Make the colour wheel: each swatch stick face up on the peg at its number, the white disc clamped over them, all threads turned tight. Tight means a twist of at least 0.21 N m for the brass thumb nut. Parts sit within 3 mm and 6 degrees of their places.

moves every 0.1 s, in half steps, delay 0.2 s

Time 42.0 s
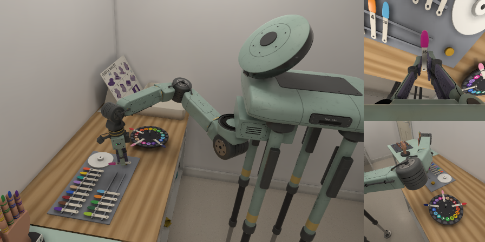C531 R448694482511599502477500597011e510632544

R539502642498428504500
R538500636498430501500
R536502630498434501500
R530504610498444501500
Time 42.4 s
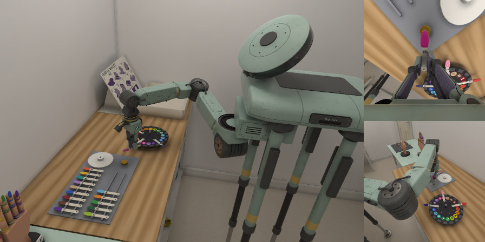C531 R457693515504600505428500569011e532638558

R522510579498458501500
R513522544500474500500
R506532520e512528507
R501538504502496499500e503526505
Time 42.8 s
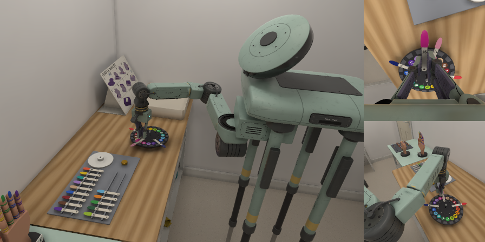C531 R463694538501600504407500536011e548643563

R498536501
R499528498
R499516498
hold
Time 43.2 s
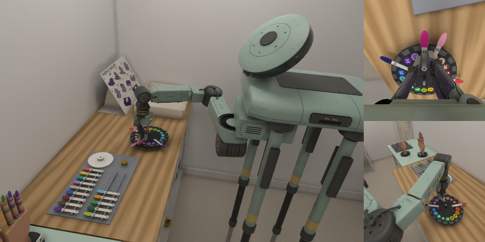C531 R464701541502600504405500531011e549648564

hold
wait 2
R500504500
R500508500
R500508500
